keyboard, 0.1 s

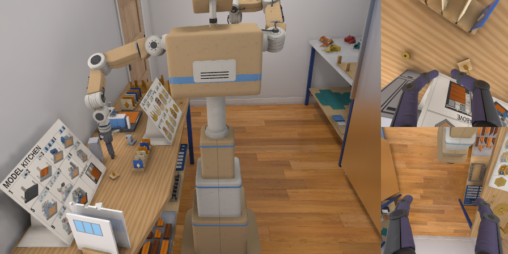R 235 560 1833, 0 100 0, -100 0 7, 126, tips 0 -74 146, 0 74 147. L -466 865 1310, 1 100 0, 46 -1 -89, 24, tips 0 21 146, 0 -20 146. Base. Camera 959, -3 49 87, 100 7 0

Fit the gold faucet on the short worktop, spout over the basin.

L> d4 f6 s19 q5 x1
